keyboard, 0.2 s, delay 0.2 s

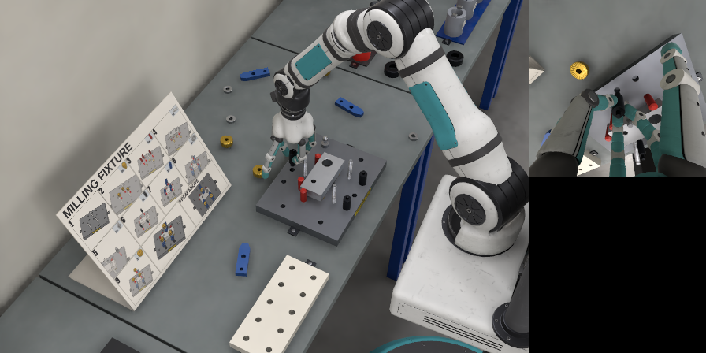R 37 1412 1280, 0 100 1, 87 0 -49, 14, tips 0 -14 145, 94 -30 144, 9 13 146, -9 12 145, -89 -29 145. Base. Camera 1497, -2 76 65, 100 2 0

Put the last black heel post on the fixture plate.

> f1 x14
